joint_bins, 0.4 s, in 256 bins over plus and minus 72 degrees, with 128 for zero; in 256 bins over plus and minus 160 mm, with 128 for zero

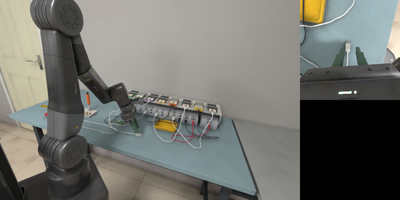R joints -30 16 126 -38 36 101, 399 40 53, 30 -25 -92, -65 -76 -1, 31. Torso joints 339. Base. Camera 44 -508 505, 57 72 -40, 80 -60 5

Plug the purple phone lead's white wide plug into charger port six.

130 139 127 122 124 145 71 128 128 128 128
